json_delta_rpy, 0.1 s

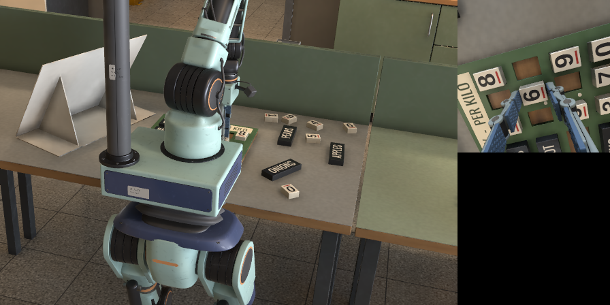R 437 32 39, 1 1 -100, -100 -1 -1, 49. Base. Camera -1236 -390 850, 87 21 -45, 26 -96 6

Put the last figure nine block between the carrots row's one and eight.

{"arm": {"position": {"x": 0.4, "y": -0.3, "z": 7.3}}}
